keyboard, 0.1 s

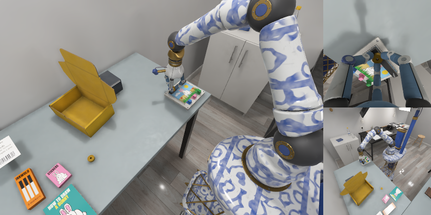R 66 597 604, 0 100 -1, 31 1 95, 20, tips 0 -18 146, 16 9 146, -16 9 146. Base. Camera 651, 1 78 62, 100 -2 0

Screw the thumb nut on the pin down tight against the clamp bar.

> e12 x15
